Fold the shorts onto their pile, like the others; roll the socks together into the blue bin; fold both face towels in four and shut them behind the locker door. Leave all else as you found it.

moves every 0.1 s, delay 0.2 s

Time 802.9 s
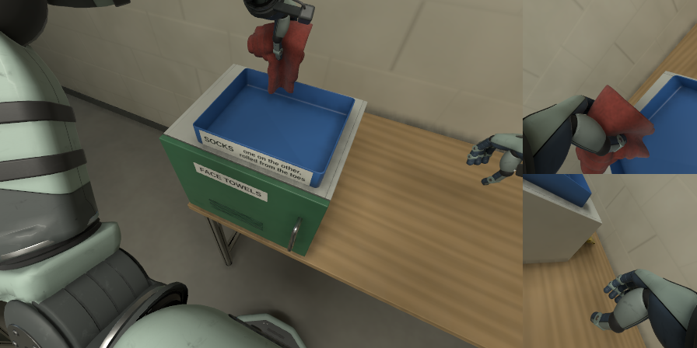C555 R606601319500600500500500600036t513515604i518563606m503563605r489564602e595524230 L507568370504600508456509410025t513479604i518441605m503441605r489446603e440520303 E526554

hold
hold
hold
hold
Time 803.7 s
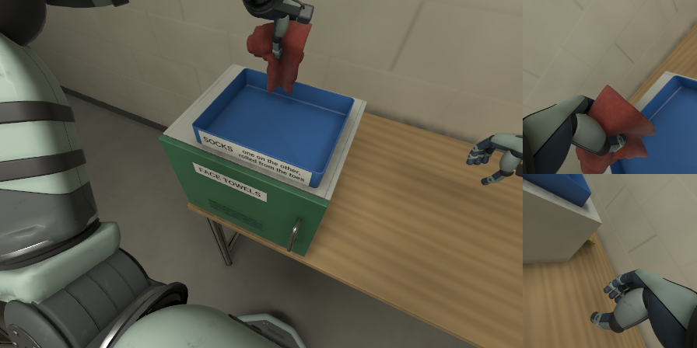C555 R605601319500600500500500600036t513515604i518563606m503563605r489564602e594524230 L507568370504600508456509410025t513479604i518441605m503441605r489446603e439520303 E526554

E497495
E484478
E470459
E464452
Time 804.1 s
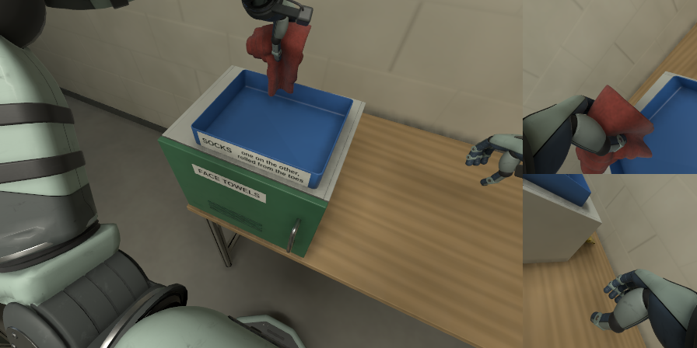C554 R605601320500600500500500600036t513515604i518563606m503563605r489564602e594524231 L506569370504600508457509410025t513479604i518441605m503441605r489446603e438520302 E525554

E472464
hold
hold
hold
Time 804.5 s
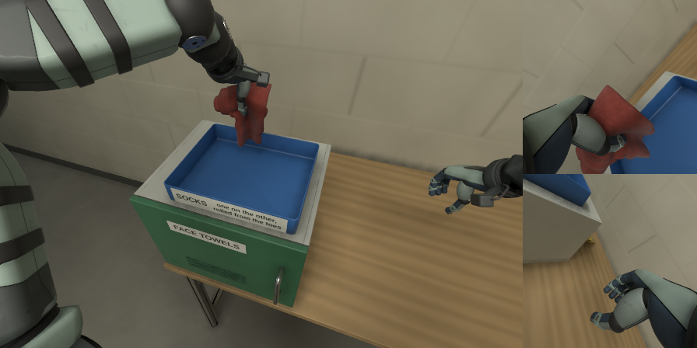C544 R592605332500600500487500599036t513515604i518563606m503563605r489564602e593528242 L487573368503600508469509405025t513479604i518441605m503441605r489446603e429524292 E518544

hold
hold
hold
hold
